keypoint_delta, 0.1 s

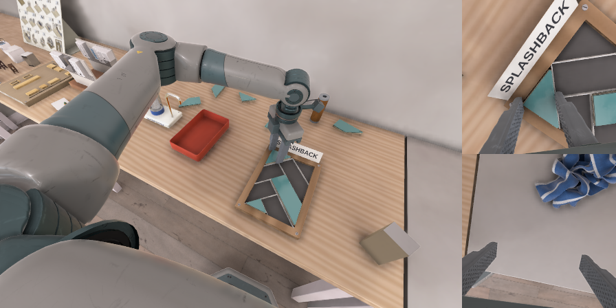R 688 305 47, 0 100 0, 91 0 -41, 128. L 154 547 427, 0 100 0, 29 0 -96, 49. Base. Head 24 52. Camera 575, 0 79 61, 100 0 0

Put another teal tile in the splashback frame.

R500500500500500500500500500 L500500500505499485496499514 B500500500
